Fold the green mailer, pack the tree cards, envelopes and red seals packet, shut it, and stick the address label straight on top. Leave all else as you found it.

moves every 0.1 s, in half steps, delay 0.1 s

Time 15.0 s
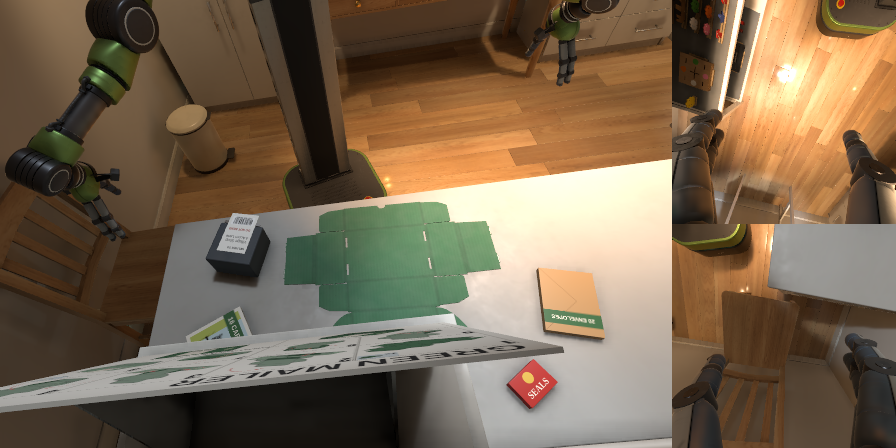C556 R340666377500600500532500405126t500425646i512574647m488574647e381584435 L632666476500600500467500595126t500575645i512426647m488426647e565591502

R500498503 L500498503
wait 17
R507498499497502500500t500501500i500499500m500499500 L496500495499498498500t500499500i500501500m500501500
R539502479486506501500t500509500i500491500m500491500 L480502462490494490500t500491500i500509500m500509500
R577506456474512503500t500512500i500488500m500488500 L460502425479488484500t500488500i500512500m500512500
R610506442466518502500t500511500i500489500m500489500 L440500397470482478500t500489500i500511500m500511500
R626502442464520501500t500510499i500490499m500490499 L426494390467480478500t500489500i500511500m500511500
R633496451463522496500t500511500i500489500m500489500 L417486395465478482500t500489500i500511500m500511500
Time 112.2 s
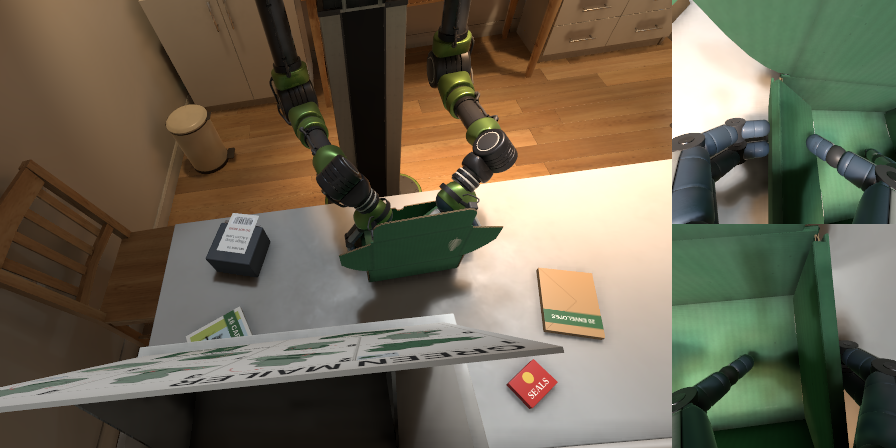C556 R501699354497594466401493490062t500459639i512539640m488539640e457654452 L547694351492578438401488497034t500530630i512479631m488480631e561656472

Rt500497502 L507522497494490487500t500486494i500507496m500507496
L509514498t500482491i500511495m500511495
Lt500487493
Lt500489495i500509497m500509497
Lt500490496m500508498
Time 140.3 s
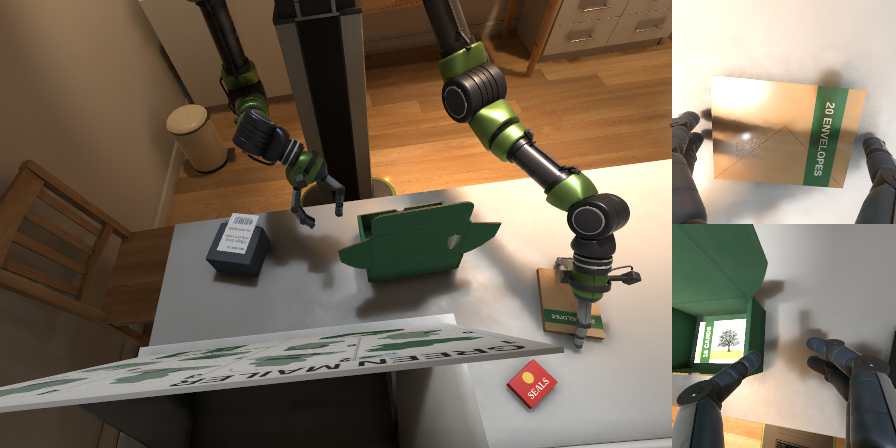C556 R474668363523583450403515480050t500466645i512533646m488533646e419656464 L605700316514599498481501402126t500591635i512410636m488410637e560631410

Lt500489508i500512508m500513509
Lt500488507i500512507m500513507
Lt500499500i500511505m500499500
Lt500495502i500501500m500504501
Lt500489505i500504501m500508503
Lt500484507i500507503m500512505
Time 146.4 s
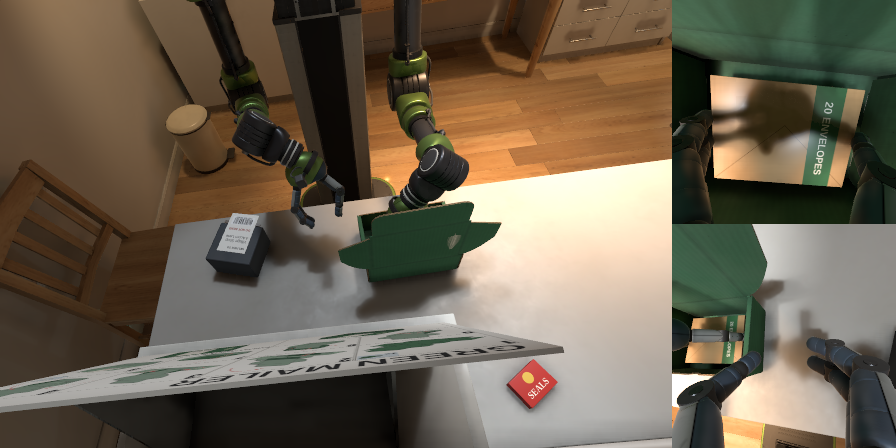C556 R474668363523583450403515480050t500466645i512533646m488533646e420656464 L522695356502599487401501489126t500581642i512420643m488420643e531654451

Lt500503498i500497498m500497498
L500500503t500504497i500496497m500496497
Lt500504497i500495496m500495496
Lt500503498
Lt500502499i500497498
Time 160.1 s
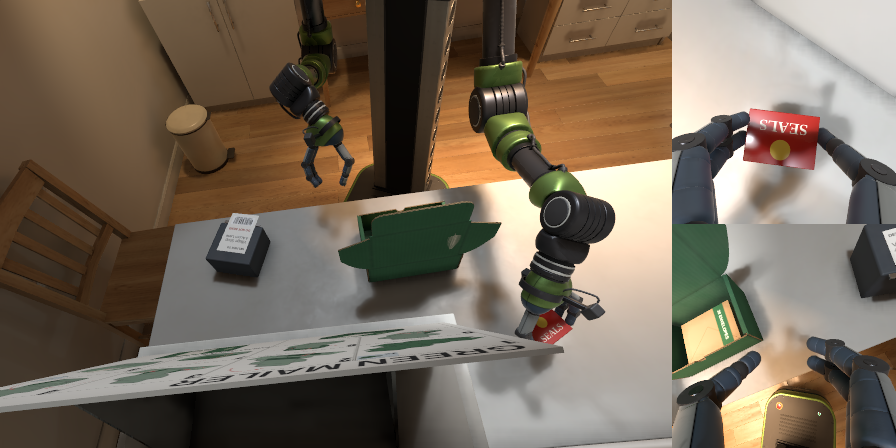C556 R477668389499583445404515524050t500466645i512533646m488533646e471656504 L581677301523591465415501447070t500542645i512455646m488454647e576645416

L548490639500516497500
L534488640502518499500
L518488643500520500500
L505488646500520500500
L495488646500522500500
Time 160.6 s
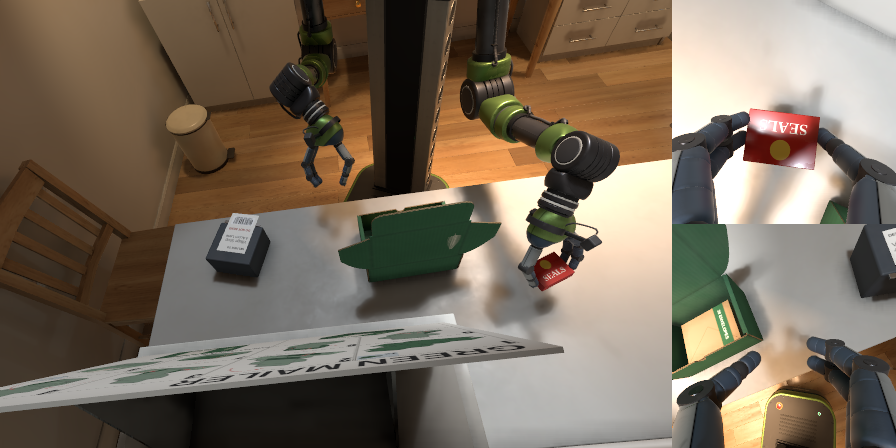C556 R477668389499583445404515524050t500466645i512533646m488533646e471656504 L588675329519590462409501458070t500542645i512455646m488454647e576654440

L486488642502522499500
L476488635502524499500
L449490616500524497500
L422494594499524498500
L393496571500522500500
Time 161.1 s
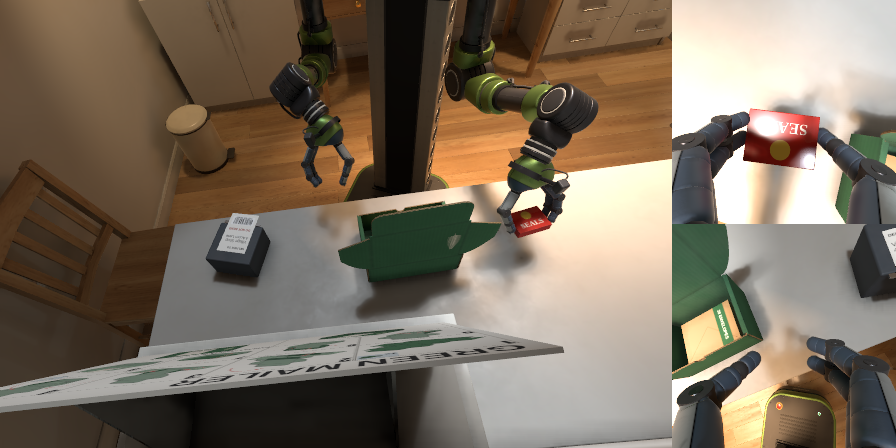C556 R477668389499583445404515524050t500466645i512533646m488533646e471656504 L583673357513590458404502473070t500542645i512455646m488454647e571656463

L376500554500520500500
L367500536500518500500
L363504518501516502500
L362506498
L362508483504506502500
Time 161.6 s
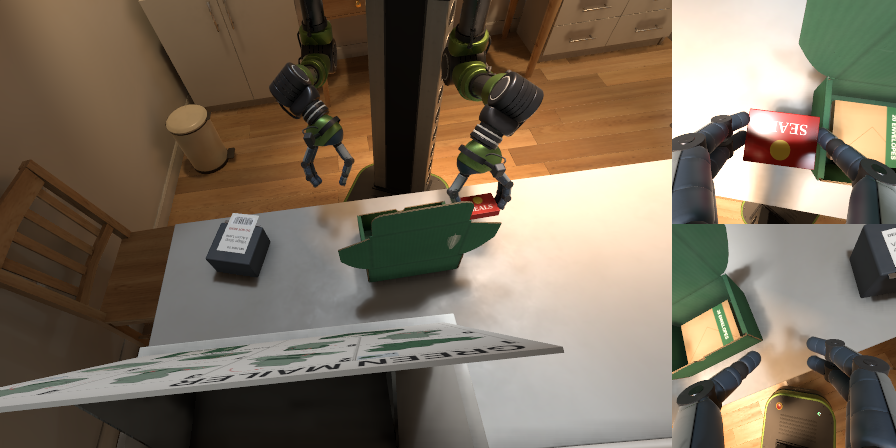C556 R477668389499583445404515524050t500466645i512533646m488533646e471656504 L556673365508590457401503486070t500542645i512455646m488454647e573655471

L361510471
L363512467
L377524469503500503500
L400538475
L434558482
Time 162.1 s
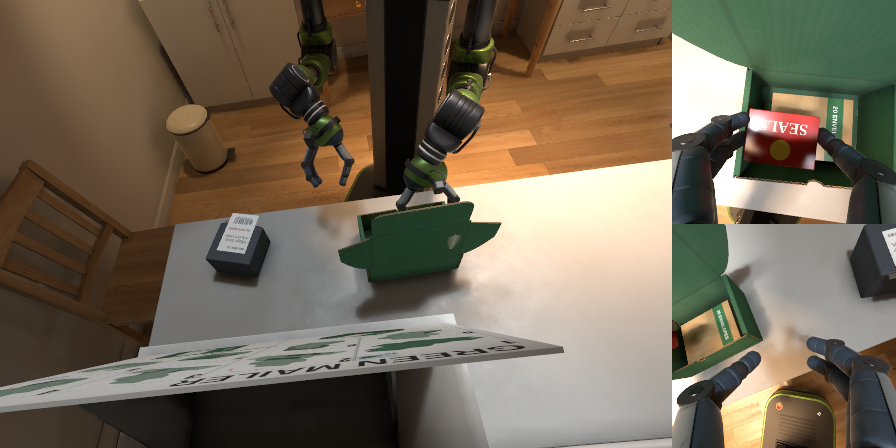C556 R477668389499583445404515524050t500466645i512533646m488533646e471656504 L529676359507591459401503488070t500542645i512455646m488454647e572656458

L463568489
L487568493
L497558497
L500538500
hold
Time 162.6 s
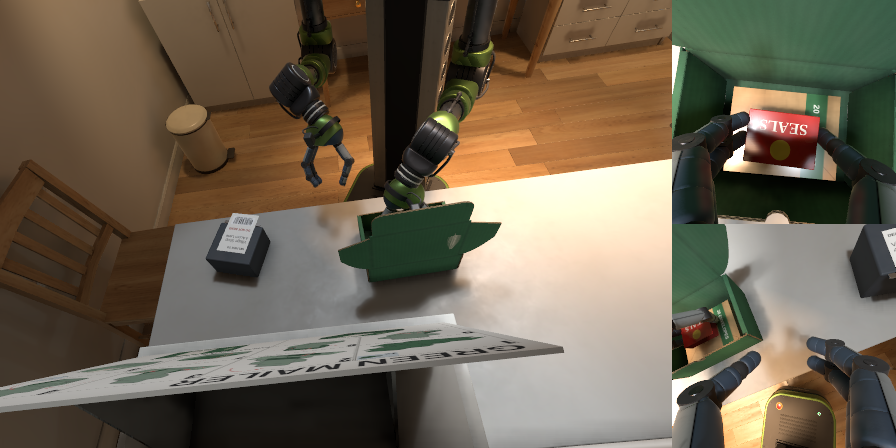C556 R477668389499583445404515524050t500466645i512533646m488533646e471656504 L522689357507591460401502488070t500542645i512455646m488454647e572656458

hold
hold
hold
L501498502500500500500
hold
hold
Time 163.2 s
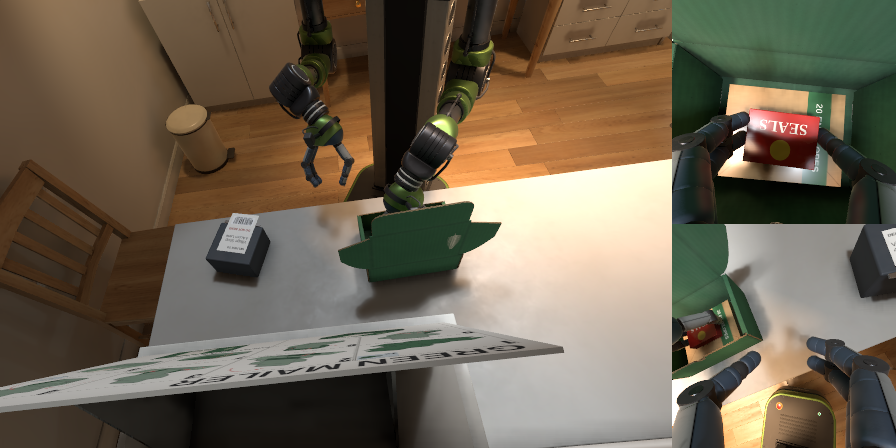C556 R477668389499583445404515524050t500466645i512533646m488533646e471656504 L522690357507591459401503488070t500542645i512455646m488454646e571656458

hold
Lt500495500i500506500m500502500
Lt500499500i500501500m500501500
Lt500501500i500499500m500499500
Lt500502500i500498500m500497500
Lt500503500i500496500m500496500
Lt500508500i500494500m500493500
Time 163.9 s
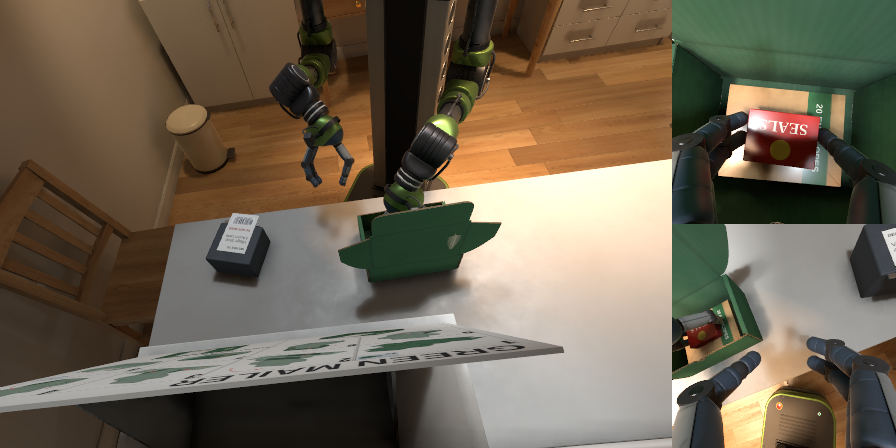C556 R477668389499583445404515524050t500466645i512533646m488533646e471656504 L522690357507591459401502488075t500545645i512453646m488452646e572656458

Lt500508500m500493500
Li500497500m500497500
Lm500501500
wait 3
L500492503
L501474504501500502500
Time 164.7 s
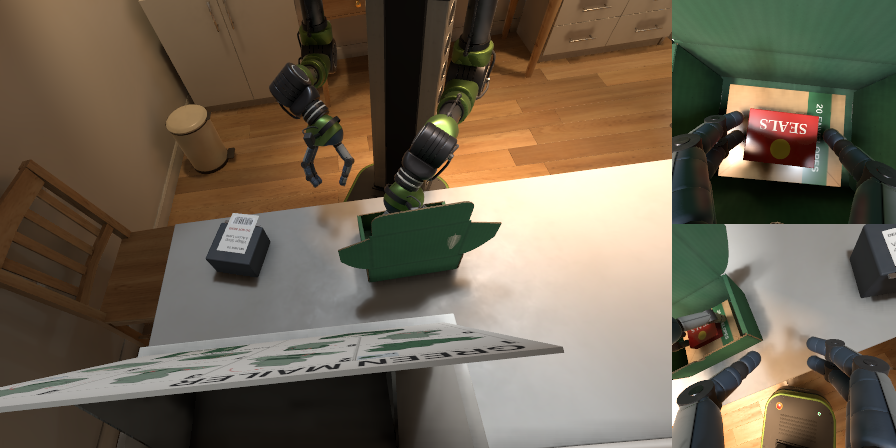C556 R477668389499583445404515524050t500466645i512533646m488533646e471656504 L522690357507591459401502488087t500552645i512448646m488448647e572656458

L501456504
L501440504
L501442504
L500460503
hold
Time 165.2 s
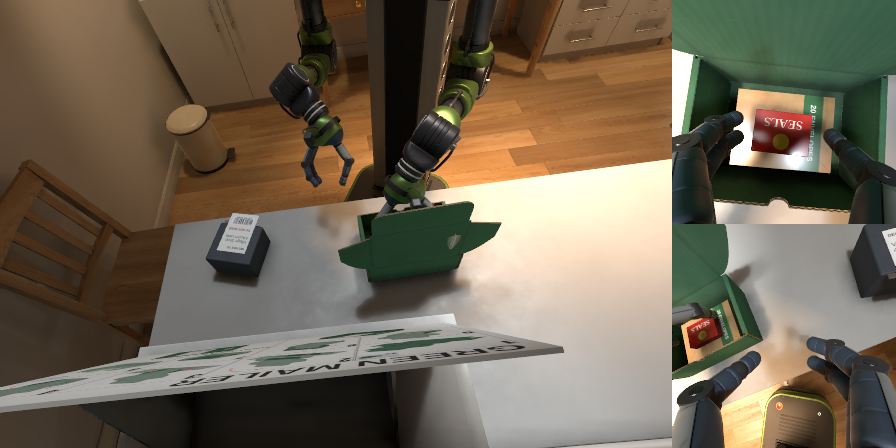C556 R477668389499583445404515524050t500466645i512533646m488533646e471656504 L522681357506591460401501488087t500552645i512448646m488448647e571656456

hold
L501498502
hold
L501496502t500502500i500499500m500499500
L505482503497502503500
L511462504495504507500
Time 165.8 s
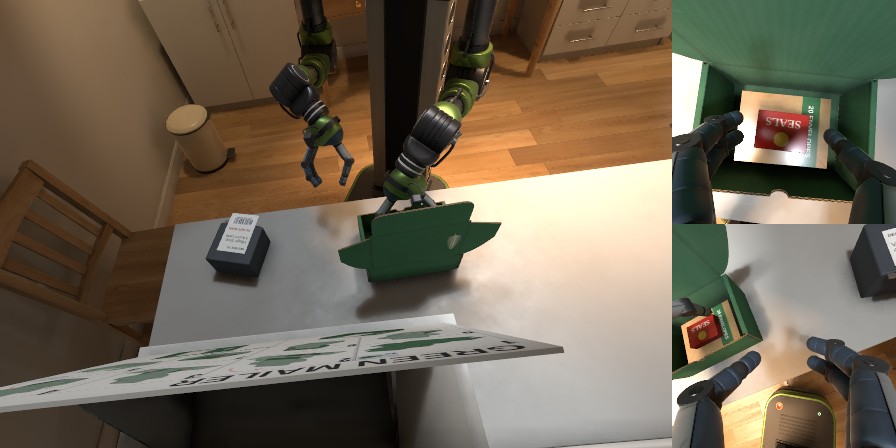C556 R477668389499583445404515524050t500466645i512533646m488533646e471656504 L522679357506591460401501488089t500554645i512448647m488448647e571656456

L515446506493504508500i500499500
L518440506495506509500
L514452504495504507500
hold
L503490503
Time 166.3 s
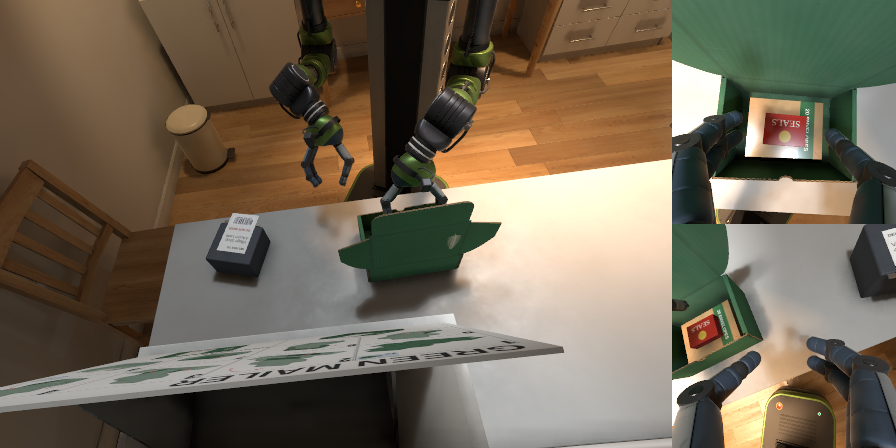C556 R477668389499583445404515524050t500466645i512533646m488533646e471656504 L525669358500590456400496491090t500554645i512447647m488447647e571656457

hold
hold
B499499503
B496496514
B491490532
B486485549
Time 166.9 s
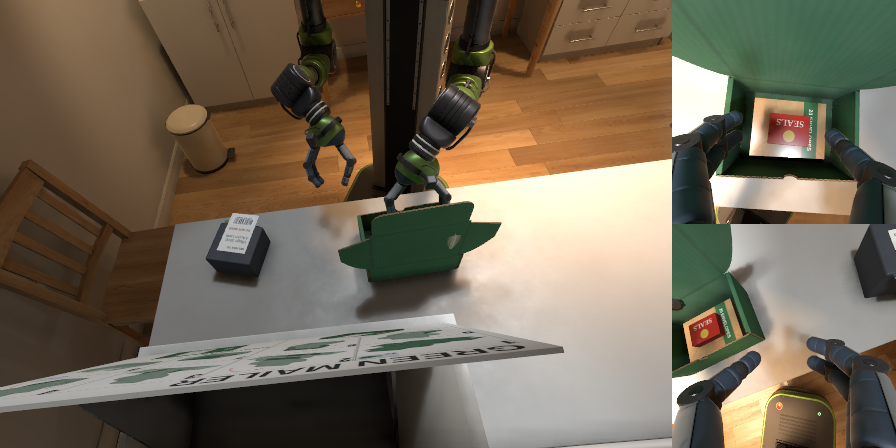C556 R481668389501583445403515520050t500466645i512533646m488533646e470656504 L530669359502590456401496487090t500554645i512447647m488447647e572656461

B483481561
B482479566
B482479565
B484482557
B488487543
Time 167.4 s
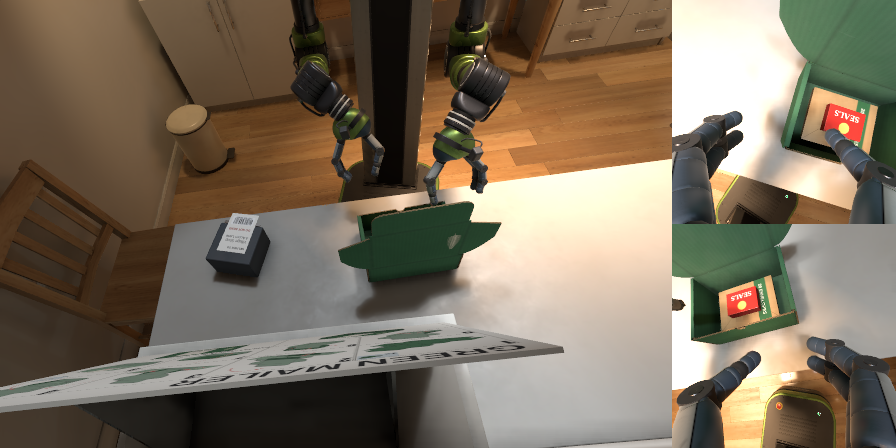C556 R498667393512583446401515500050t500466645i512533646m488533646e466656503 L552669374510590457405496468090t500554645i512447647m488447647e573656479

B493493525
hold
hold
hold
hold
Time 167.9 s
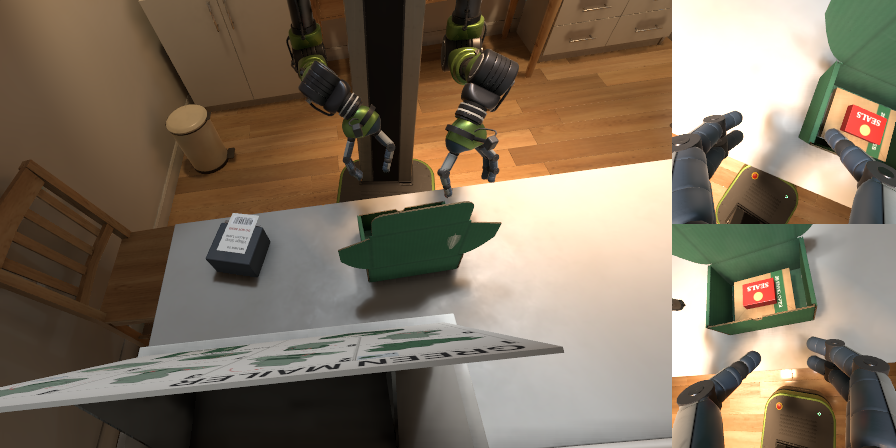C556 R504668394516583447401515494050t500466645i512533646m488533646e464656502 L559669379513590458408496462090t500554645i512447647m488447647e573656487

hold
hold
hold
hold
hold
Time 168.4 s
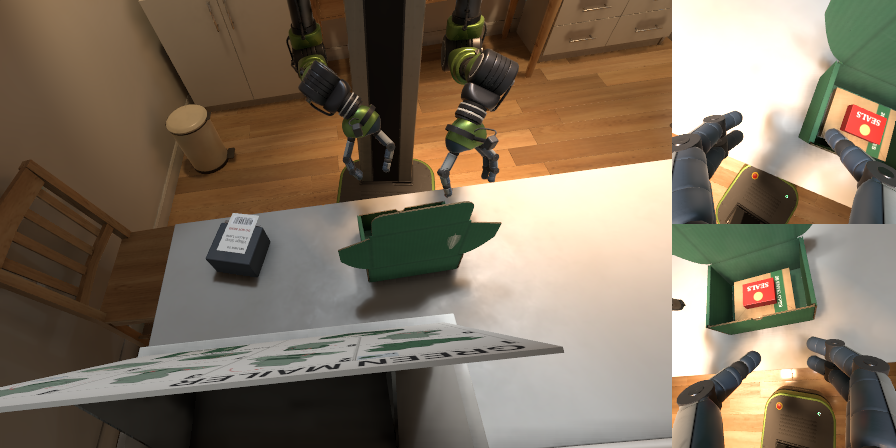C556 R504668394516583447401515494050t500466645i512533646m488533646e464656502 L559669379513590458408496462090t500554645i512447647m488447647e573656487

R477500478500498500500 L491488495497510490500t500490501i500509500m500508500
R452500454500494500500 L481478489495520478500t500487500i500512500m500512500
R433498433500492500500 L473468483492528468500t500487500i500512500m500512500
R428498427500490500500 L471466480492530465500t500488500i500512500m500512500
R428498424500490500500 L471466480491532466500t500496500i500503500m500503500
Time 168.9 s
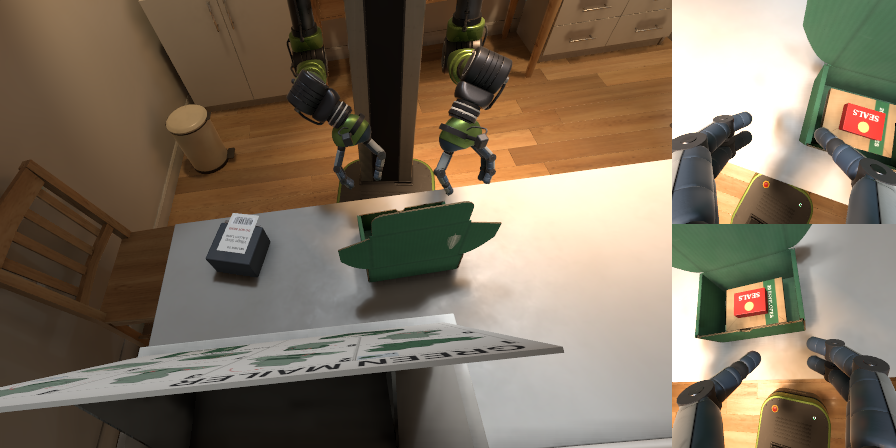C556 R495668385518583448402515490050t500466645i512533646m488533646e464655493 L555665376520586453404509474063t500540645i512460647m488460647e572655483

R428498427500490500500 L472466481491532466500t500485498i500511499m500511499
R428498427500492500500 L474466480491532466500t500497500i500505500m500505500
R429498429500492500500 L474466480492530465500t500487498i500511499m500511499
R428500427500492500500 L472466481492530465500t500503501i500500501m500500501
R433500430500492500500 L472468481491530466500i500498500
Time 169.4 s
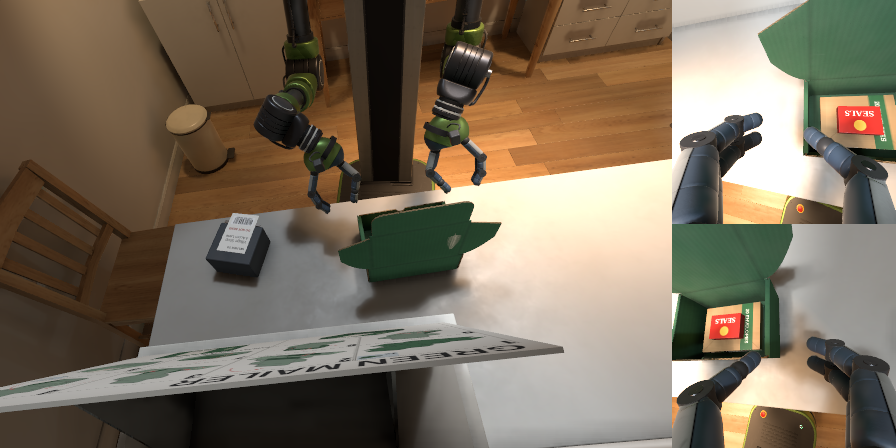C556 R480668369522583449403515483050t500466645i512533646m488533646e460652476 L550658371529576442405532495040t500528644i512471646m488470646e570655476

R451498452 L472468481492530468500m500497500
R475498476 L474468480492532468500
L475466482492532465500
R500498503500500503500 L475466482491532466500
L475466482491530466500
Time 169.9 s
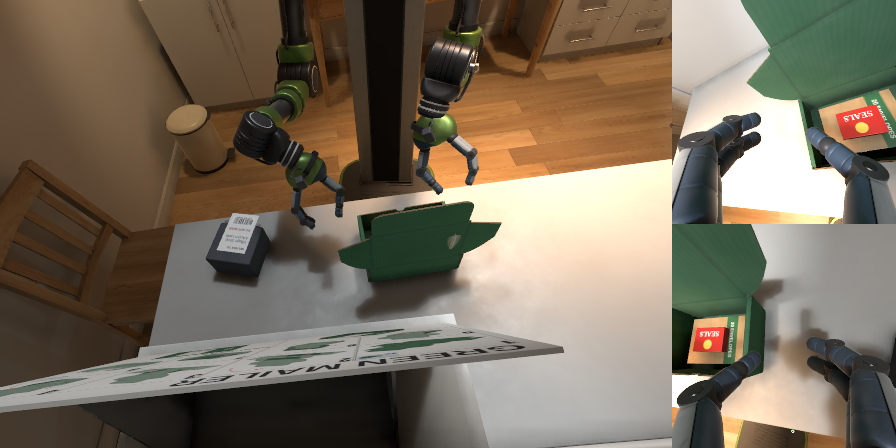C556 R474668363523584450403515481050t500466645i512533646m488533646e458649469 L544651366532565431417555513049t500534646i512467646m488467646e566653470

L474466480491530466500
L474468480492530465500
L474468480492530465500
R501498502 L475468482492530465500
L475466482491530466500
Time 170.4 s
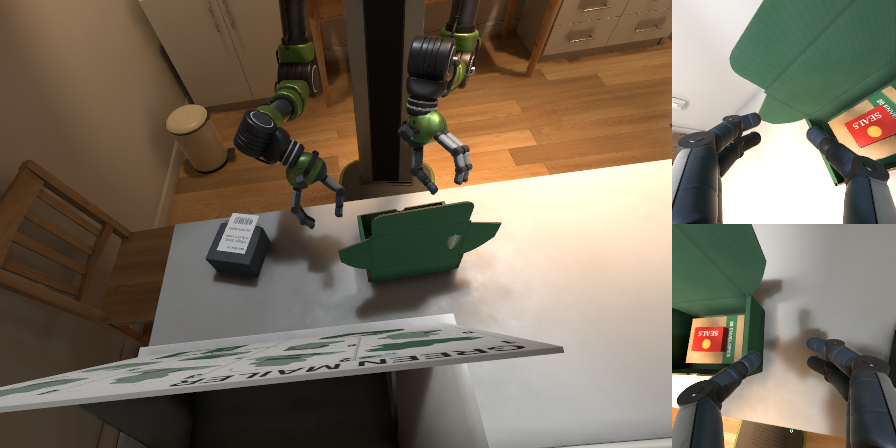C556 R474668363522584450403514481050t500466645i512533646m488533646e458649469 L539644361530552420438574525049t500534646i512467646m488467646e562652466

L475466482492532468500
L476468480492532468500
L476468480491532466500
L476468480491530466500
L476466480492530465500
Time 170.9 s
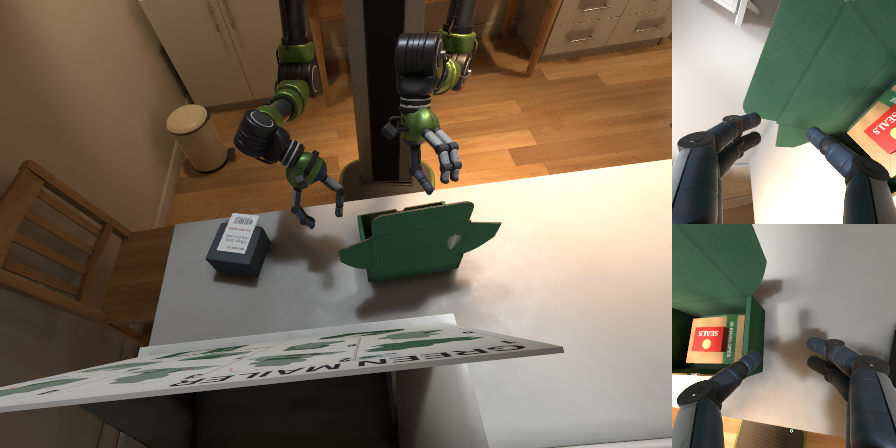C556 R474668363522584450403514481050t500466645i512533646m488533646e458649469 L533637357522541411465588532049t500534646i512467646m488467646e559651462

L476466480492530465500
L478466479491530466500
L480470475493528469500
L488478463497522477500
L494486448503514485500
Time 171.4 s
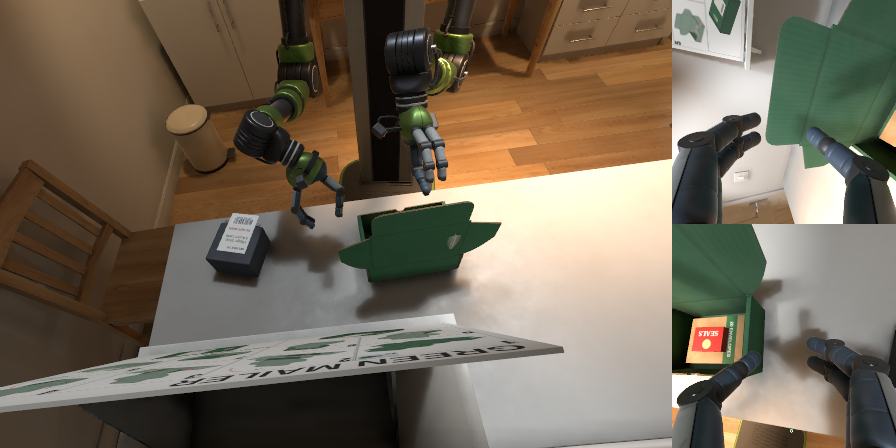C556 R474668363522584450403514481050t500466645i512533646m488533646e458649469 L528631351511533406493595532049t500534646i512467646m488467646e556649458

L502496436508506494500
L506502434513502500500
L506516447517500502500
L505530465520500502500
L503542485517500502500
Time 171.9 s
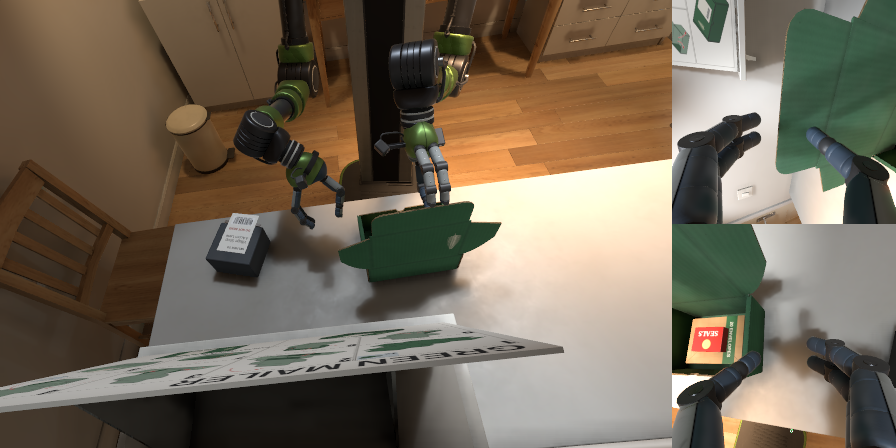C556 R474668363522584450403514481050t500466645i512533646m488533646e458649469 L529633339510541409496591541049t500534646i512467646m488467646e554643447

L503548497508500501500
L501542507492500499500
L500536516476500499500
L498526523465500498500
L499520527456500497500
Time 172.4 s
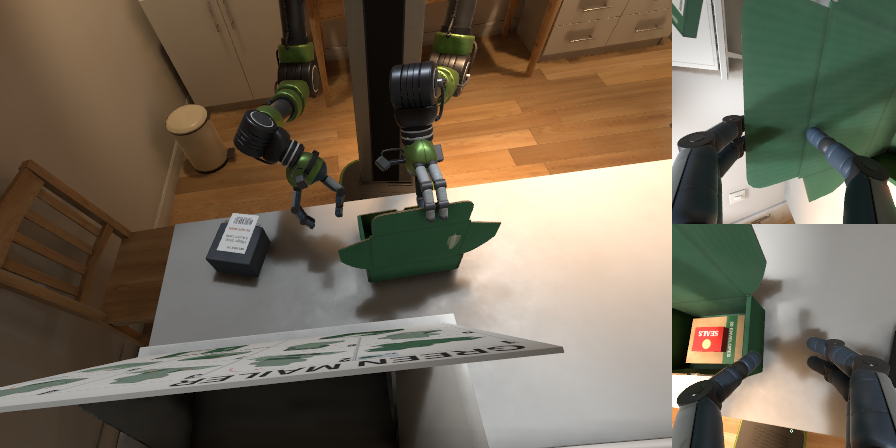C556 R474668363522584450403514481050t500466645i512533646m488533646e458649469 L529641339510538408496593537050t500534646i512467646m488467646e555645451

L499518527453500497500
L500520526452500495500i500502500
L500522523452500495500t500501500
L501526520452500495500t500497500i500503500m500503500
L502530519452500495500t500493499i500507500m500507500
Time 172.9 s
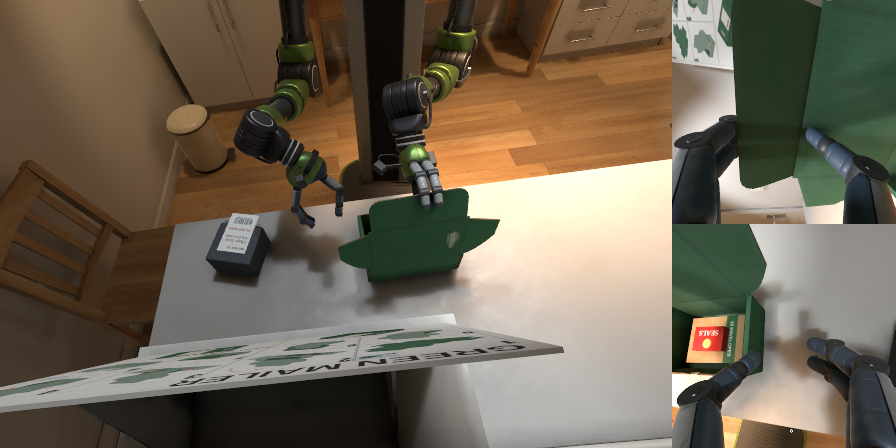C556 R474668363522584450403514481050t500466645i512533646m488533646e458649469 L528643344511506401499600505053t500533645i512463646m488463646e561652467

L501534517452500495500t500489498i500511499m500511499
L501538514452500495500t500489497i500513498m500513498
L500540513455502495500t500507501i500506500m500506500
L500532510468502495500t500511502
hold
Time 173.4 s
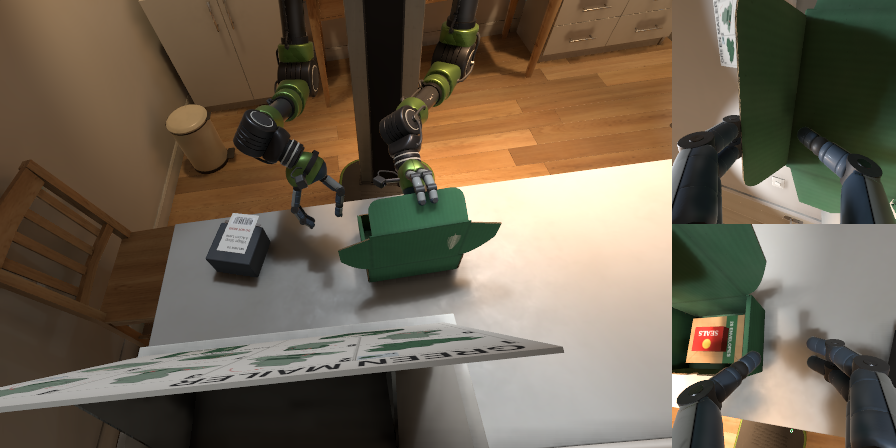C556 R474668363522584450403514481050t500466645i512533646m488533646e458649469 L528649347510470405503595470046t500530645i512466646m488466646e567655479

hold
Lm500503500
Li500503500
L501498502
hold
Li500504500m500504500
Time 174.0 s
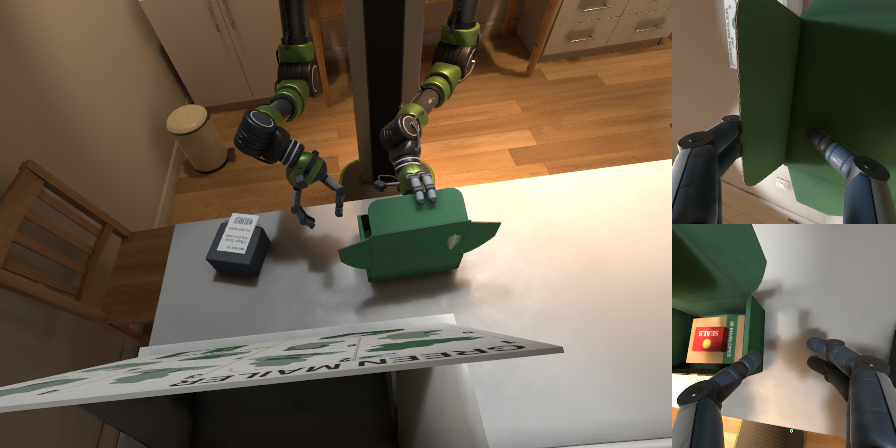C556 R474668363522584450403514481050t500466645i512533646m488533646e458649469 L528649347510468406504595468050t500534645i512466647m488466647e567655479

hold
hold
L503504500
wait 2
L503504500
hold
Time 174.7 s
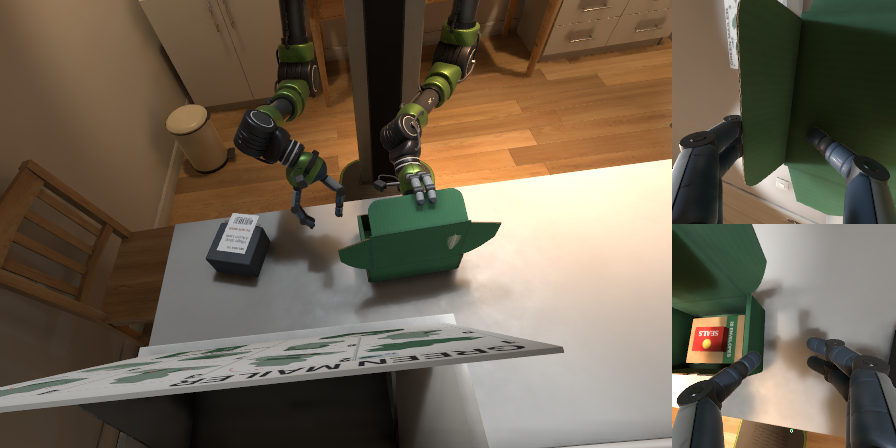C556 R474668363522584450403514481050t500466645i512533646m488533646e458649469 L528650347510468406504595468050t500534645i512467647m488467647e567655479

Li500503499
hold
hold
L505496496515498503500t500503500i500500499m500500499
L507490492532498505500i500499500m500499499
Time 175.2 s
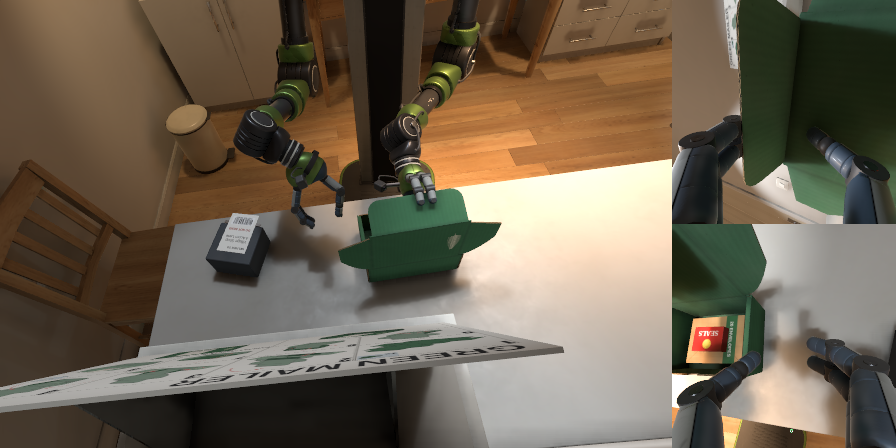C556 R474668363522584450403514481050t500466645i512533646m488533646e458649469 L528650347510468406504595468050t500534645i512467646m488467647e567655479

L508484488545498505500
L508482488548500505500
L508478488548500505500i500501500
L511476488549500507500i500501500m500501500
R501498502 L515470490549500507500
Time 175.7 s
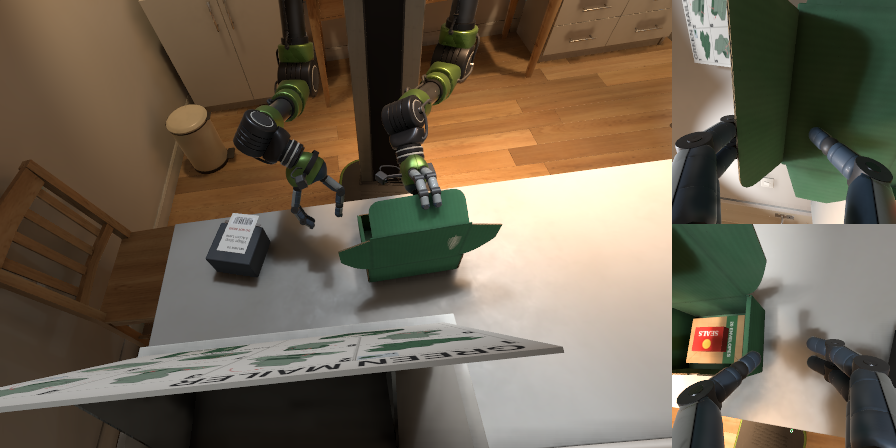C556 R474668363522584450403514481050t500466645i512533646m488533646e458649469 L530647345511498401500600498055t500536645i512465646m488465646e564653472

L520468489549500507500m500500501
L524468491548500508500
L525472493544500513500i500499500
L530478496538496521500
L534484498531494532500
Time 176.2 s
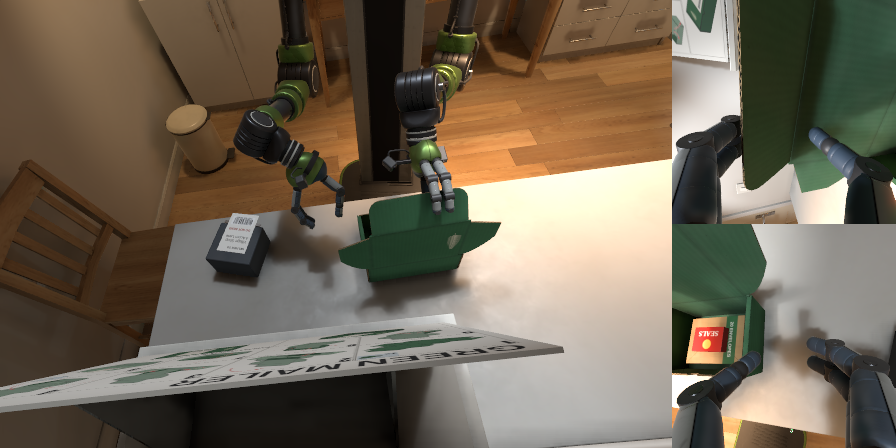C556 R474668363522584450403514481050t500466645i512533646m488533646e458649469 L534643343510533406494594532055t500536645i512465646m488465647e560649458

L538490500526492538500
L541496500523490541500
L541496500523490541500
L541498500523490541500
L537498501523490541500
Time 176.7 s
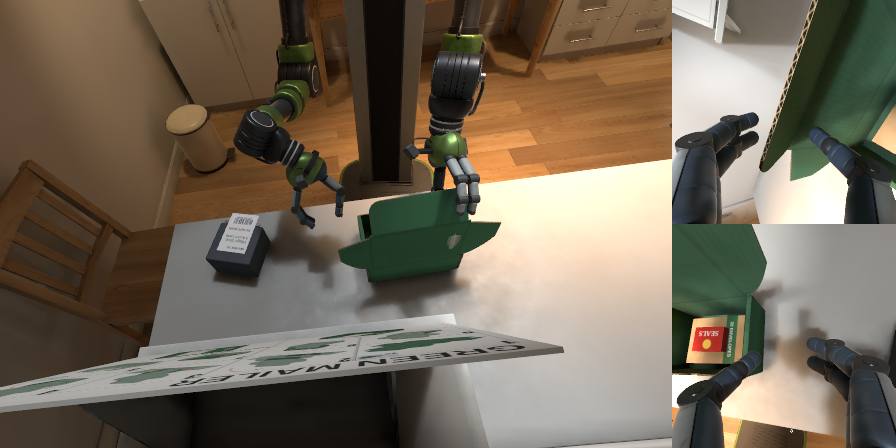C556 R474668363522584450403514481050t500466645i512533646m488533646e458649469 L541642342504551414467582547055t500536645i512464646m488465647e564647451

L534502504521490542500
L528504506522490544500
R502496499499498498500 L526508507522490544500
R509482480494488499500 L525508508522490544500
R517468458490476498500 L525508508521490542500
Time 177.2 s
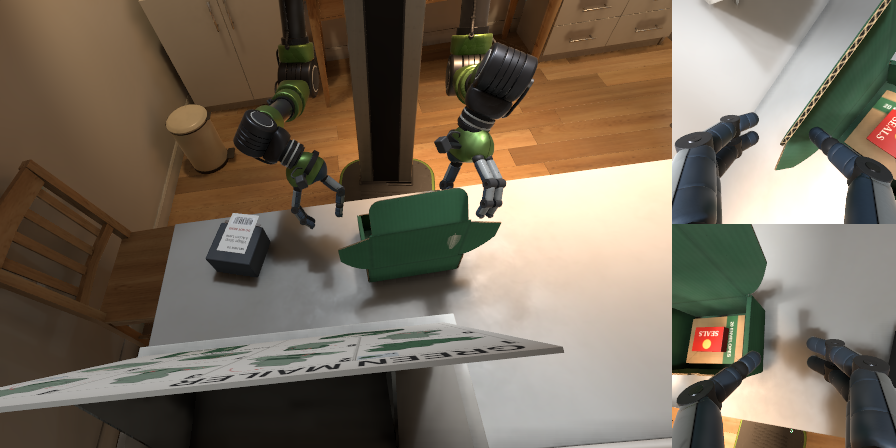C556 R474668362523583450403515480050t500466645i512533646m488533646e458649468 L547643343492564424441559556055t500536645i512464646m488465647e570646447

R522454441487466497500 L523508507521490542500
R524450434486462496500 L525510505521490542500
R526448433486462496500 L531508500521490542500
R526450433485462494500 L537508498524490542500
R527448435483462495500 L543506496524490542500
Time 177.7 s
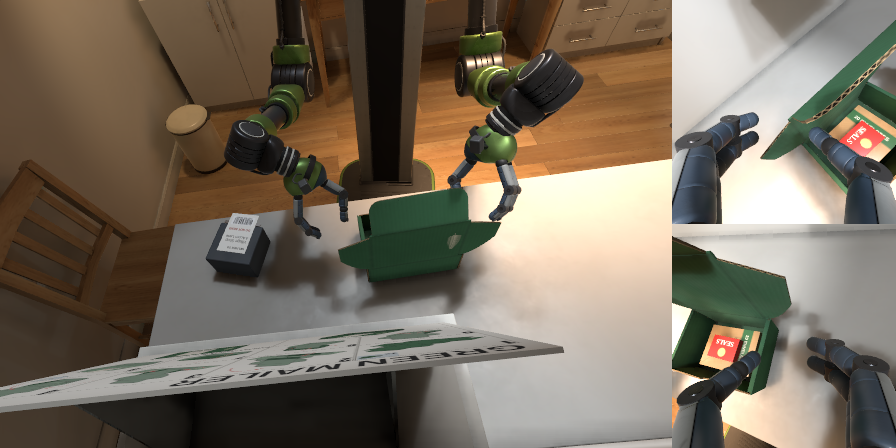C556 R479659350537578450411514456050t500466645i512533646m488533646e456640451 L553645344476570433423528557055t500536645i512464646m488465647e576645445

R524450434485462497500 L545508495524490542500
R524448434485462497500 L546506493523492541500
R524452437486464496500 L545506492521492539500
R516464456490474498500 L532504495515494529500
hold
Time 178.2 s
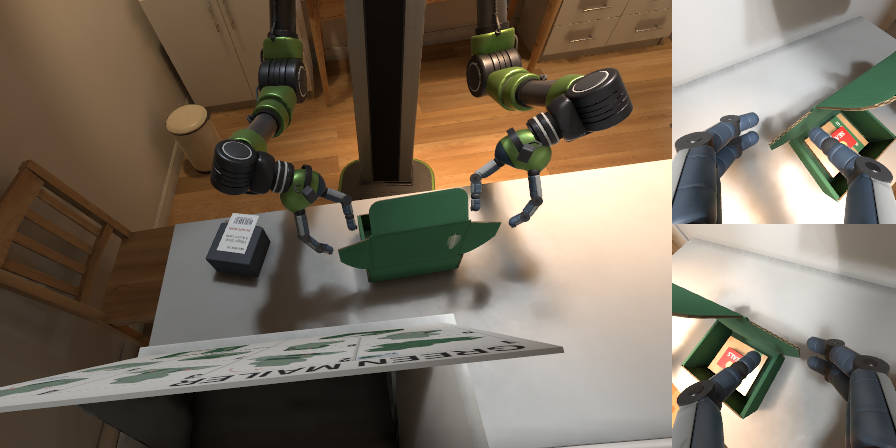C556 R484650337551572454425511434050t500466645i512533646m488533646e454627436 L561647343460572442416498555055t500536645i512464646m488465647e582643443

hold
L498496504
hold
hold
hold
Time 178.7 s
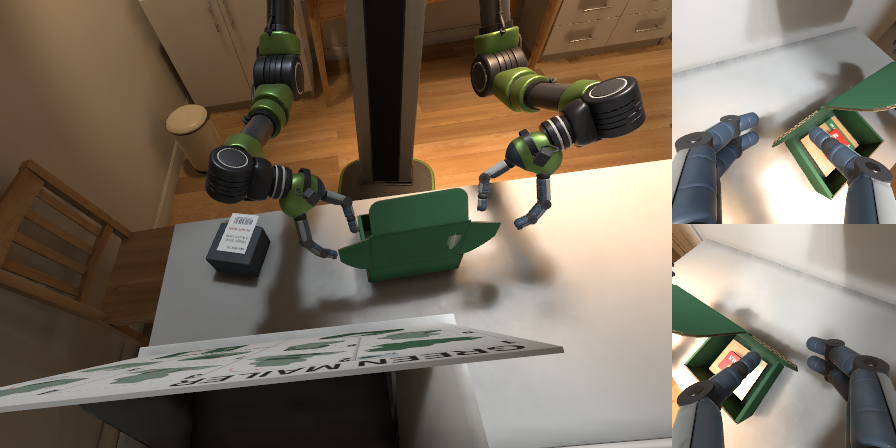C556 R485647334554571455429510430050t500466645i512533646m488533646e454623432 L563647342456571444416490553055t500536645i512464646m488465647e584642442

R516510500506502501500 L485510497507500499500t500498500i500503500m500502500
R531518500513506503500 L470520491512496498500t500495499i500504500m500504499
R544524500515512503500 L457524491514490499500t500498500i500502500m500502500
R545522502514520504500 L455524492514482499500t500494499i500504499m500505499
R538520505511528504500 L460518499513472500500t500501500i500500501m500499500
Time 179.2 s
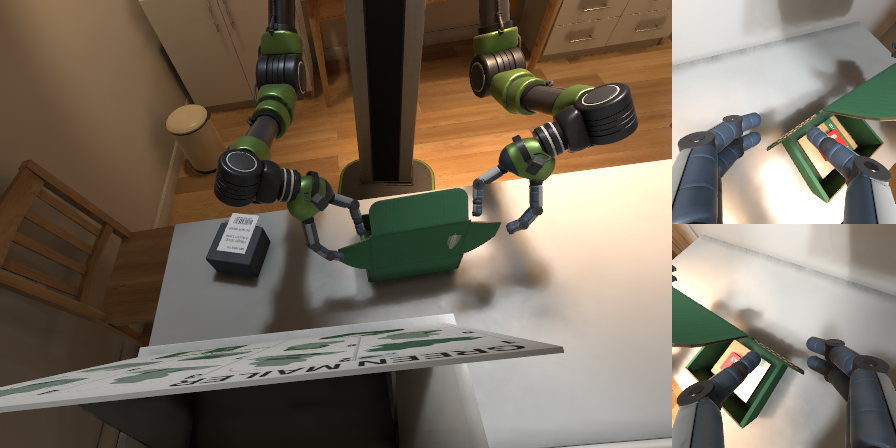C556 R490650333552575458426513434050t500466645i512533646m488533646e457623431 L558650341459574448414487549049t500533645i512467646m488467646e581642441

R532514510510536502500 L467512504511464501500i500499500m500499500
R521508514510542502500 L475508507510458500500t500503501
R517506515508546501500 L482506509510454500500
R511506514508546501500 L486506511508452501500
R510506515507548499500 L487506513508452501500
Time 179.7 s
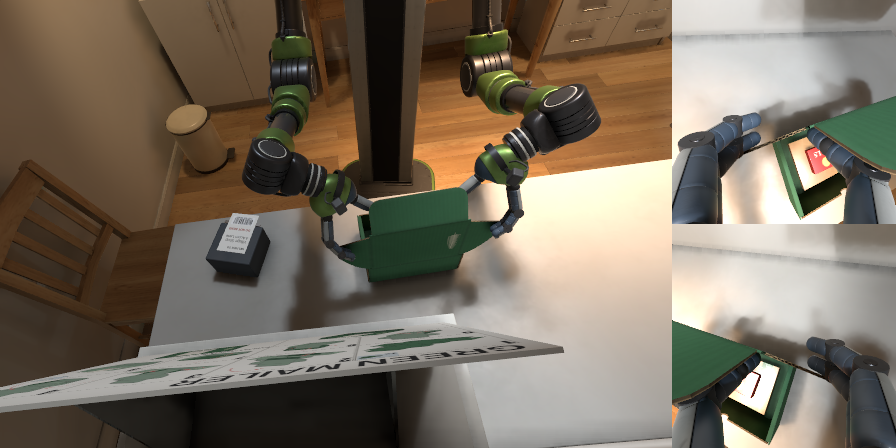C556 R496653335537579451411516457050t500466645i512533646m488534646e462632440 L552653341474579445404484523051t500534645i512467646m488466646e577646448

R511506517507548499500 L486506514507452502500
R511508517506550498500 L483506514504452502500m500502500
R514508517505550496500t500500501 L483506514503450503500
R517506517503550495500m500497500 L480506514501450504500m500503500
R521504519503548495500 L476504515502452506500
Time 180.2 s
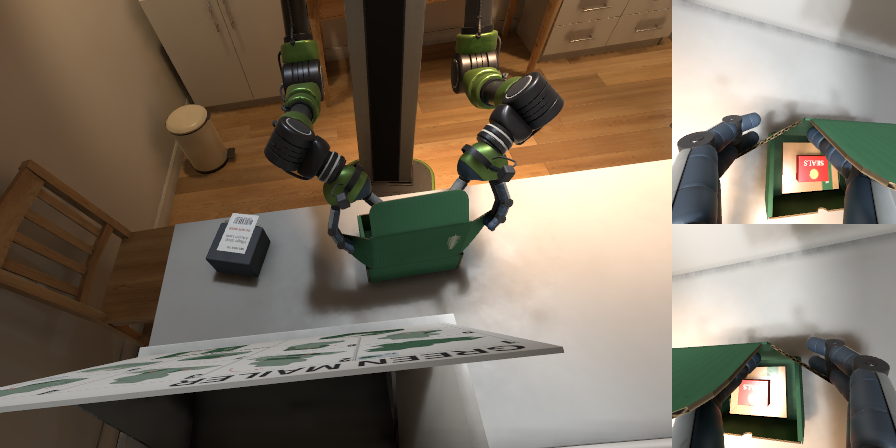C556 R497655338520582446402518491050t500466645i512533646m488535646e466640450 L550655343492582443402482488051t500534646i512467646m488465646e572650457

R525502521503544495500m500497501 L470502514502456506500m500504500
R533500522503532495500 L463498515502468506500
R536498522503518495500m500496500 L460498514502482506500m500505500
R528500516 L468498511
Rm500494499 L482498507503498503500m500506500
